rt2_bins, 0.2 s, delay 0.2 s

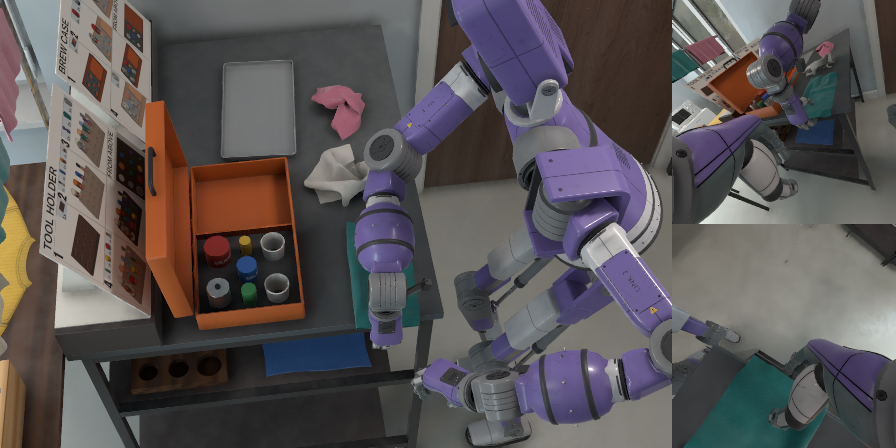R 343 125 783, -3 -71 -71, 3 71 -71, 44, tips 15 17 124, 21 76 125, 4 76 126, -13 77 122. L 283 368 902, 6 -7 -100, -64 77 -9, 30, tips 15 -24 125, 21 -69 125, 4 -69 125, -12 -70 122. Base. Camera 551 1104 2507, -6 -58 -81, -99 13 -2

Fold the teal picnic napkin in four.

0 128 129 133 128 128 128 166 128 130 127 128 128 128 128 128 128 128 126 128 128 128 128 128 128 128 174 128 128 128 128 128 128 128 128 128 128 128 128 128 128 128
